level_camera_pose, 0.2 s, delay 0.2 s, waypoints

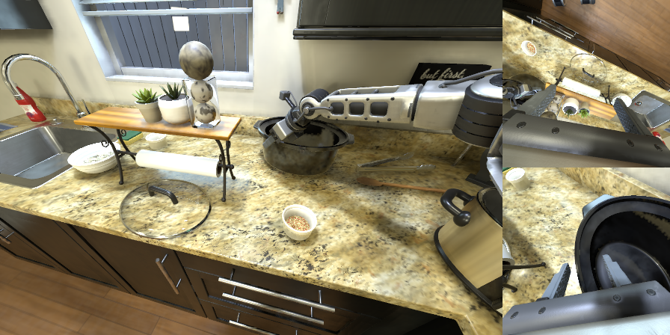R 77 306 562, -39 76 51, 73 -8 68, 61. L -238 -34 208, 0 97 26, -100 0 2, 107. Base. Head -14 37. Camera 437, 0 60 80, 100 0 0
R519577391461576551573492568061 L440492302500597526400500502107 B500500500 E500500

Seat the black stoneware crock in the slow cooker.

R519576391461576551573492568000 L440492302500597525400500501107 E499500
